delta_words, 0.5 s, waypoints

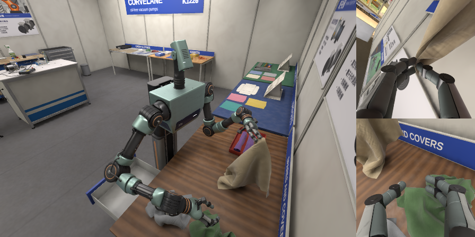R 151 774 380, 81 58 10, 13 0 -99, 40, tips 0 -29 146, 12 28 147, -12 28 146. L 387 519 605, -4 2 -100, 77 64 -2, 0, tips 0 10 146, 12 -5 147, -12 -6 147. Base. Camera 1716, -1 55 84, 100 2 0

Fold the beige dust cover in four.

R right 0 tipaway 0 close 1t500500500i500500500m500500500 L left 2 up 3 near 1 tipnear 1t500472483i500522488m500521489 B500500500
